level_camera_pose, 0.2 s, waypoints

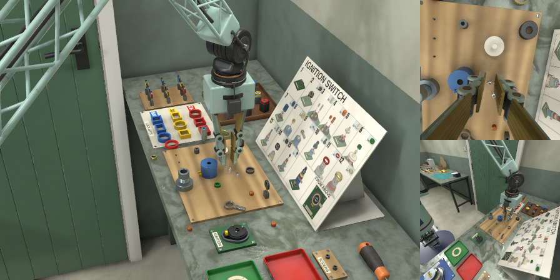R 37 891 1270, 0 100 0, 97 0 25, 20. Base. Camera 938, -1 55 83, 100 2 0
R509723567500600500597500525020 B500500500

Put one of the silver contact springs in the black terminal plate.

hold
